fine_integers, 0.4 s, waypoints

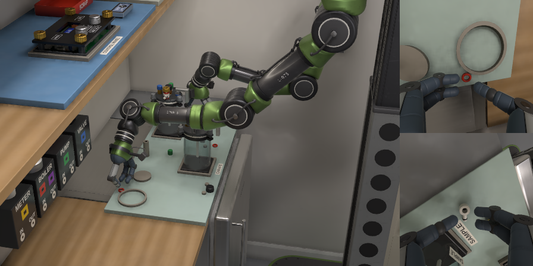R 532 -185 50, -13 7 -99, -89 44 15, 26, tips 0 -22 129, 12 21 131, -12 21 130. L 694 292 38, 3 14 -99, 20 97 15, 22, tips 0 20 130, 12 -19 131, -12 -19 130. Base. Camera 124 1795 1117, 18 -85 -49, -98 -21 0
53213,-18543,4953,16090,-25988,-1956,2598,0,-2222,12942,1151,2088,13098,-1152,2084,13035,69438,29176,3814,3217,31016,2289,2222,0,2030,12978,1152,-1925,13087,-1151,-1878,13034,0,0,0

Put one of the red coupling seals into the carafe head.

53208,-18665,4621,16367,-25770,-1929,2568,0,-2228,12935,1151,2098,13090,-1151,2094,13027,69423,29179,3811,3217,31017,2285,2239,0,1997,12933,1152,-1906,13045,-1151,-1836,13027,-4,-2,-1
